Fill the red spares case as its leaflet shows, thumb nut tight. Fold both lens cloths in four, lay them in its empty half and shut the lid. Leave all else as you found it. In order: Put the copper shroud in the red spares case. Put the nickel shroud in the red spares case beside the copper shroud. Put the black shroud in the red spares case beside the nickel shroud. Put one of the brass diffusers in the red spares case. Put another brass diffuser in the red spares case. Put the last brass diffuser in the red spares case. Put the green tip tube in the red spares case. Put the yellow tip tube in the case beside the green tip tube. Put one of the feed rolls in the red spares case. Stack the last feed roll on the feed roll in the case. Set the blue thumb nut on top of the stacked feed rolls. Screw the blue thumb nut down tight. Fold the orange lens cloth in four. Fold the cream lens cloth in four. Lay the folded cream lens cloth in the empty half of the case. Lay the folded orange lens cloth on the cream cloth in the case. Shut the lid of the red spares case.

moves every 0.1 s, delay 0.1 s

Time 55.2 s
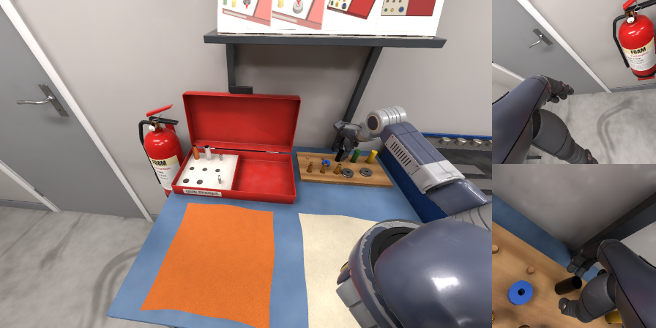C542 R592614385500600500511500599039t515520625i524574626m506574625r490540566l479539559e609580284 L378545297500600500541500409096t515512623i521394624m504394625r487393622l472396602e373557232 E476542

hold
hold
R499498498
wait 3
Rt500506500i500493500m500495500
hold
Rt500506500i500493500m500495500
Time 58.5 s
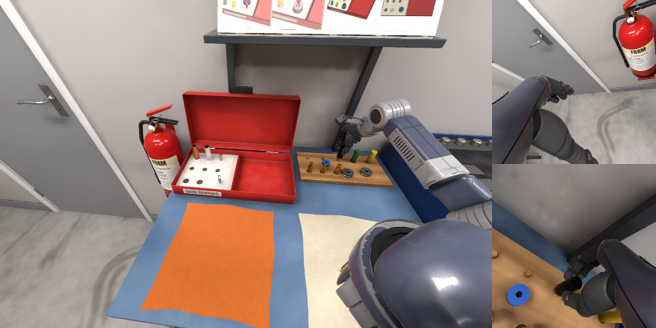C542 R591608385500600500511500599014t514531624i524560626m506560625r490542557l478542551e609577285 L378545297500600500541500409096t515512623i521394624m504394625r487393622l472396602e373557232 E476542

R500477496
R500475496
R497479493
R490486484
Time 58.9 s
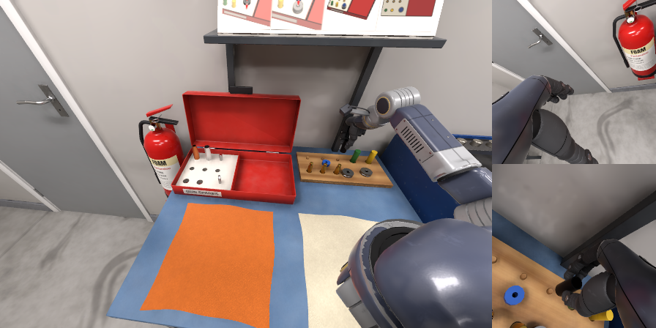C542 R591600384500600500511500599014t514531625i524560626m506560625r490543556l478542551e610572285 L378545297500600500541500409096t515512623i521394624m504394625r487393622l472396602e373557232 E476542

R485492476
R483494474e505498487
R477495476e504496490
R465497483e500497501
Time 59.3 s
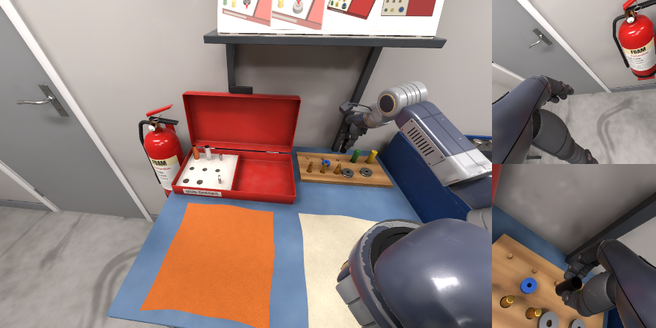C542 R586595375500600501511499599014t514531625i524560626m506560625r490543556l478542551e612571281 L378545297500600500541500409096t515512623i521394624m504394625r487393622l472396602e373557232 E476542

R455499490e496495513
R451500492e493493520
R451499492e491493523
R452498491e489493525
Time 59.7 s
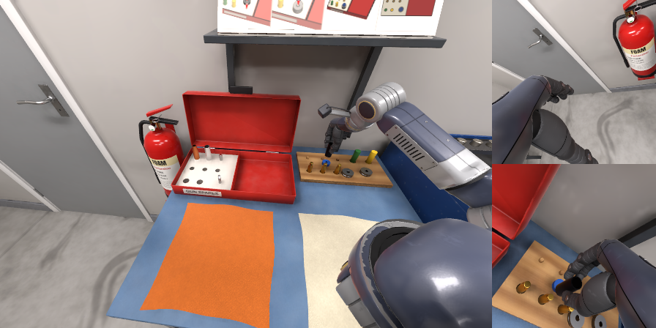C542 R568595370500600501511499599014t514531625i524560626m506560625r490543556l478542551e611569284 L378545297500600500541500409096t515512623i521394624m504394625r487393622l472396602e373557232 E476542

R452499491e487493527
R452500491e483492530
R451499493499499500500e481491532
R452499497e477490534
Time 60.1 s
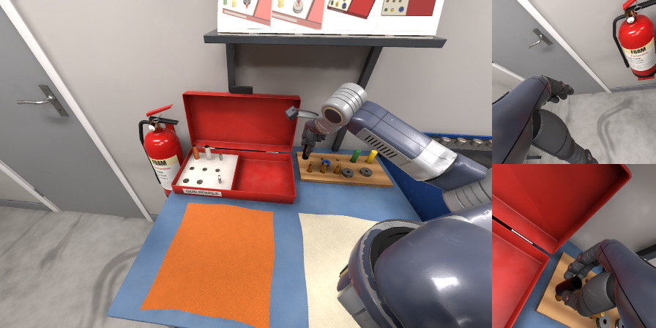C542 R547595367500600500511500599014t514531625i524560626m506560625r490543556l478542551e606566295 L378545297500600500541500409096t515512623i521394624m504394625r487393622l472396602e373557232 E476542

R452499500e471491536
R451499501e468491535
R451499501e466493533
R452499501e462493531
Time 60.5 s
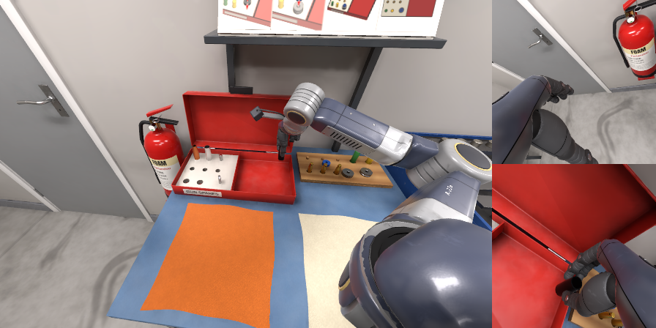C542 R523595366500600500510500599014t514531625i524560626m506560625r490543556l478542551e590561314 L378545297500600500541500409096t515512623i521394624m504394625r487393622l472396602e373557232 E476542

R452499501e461493528
R452499500e457495526
R452499501501500500500e455495523
R452499501e455494519
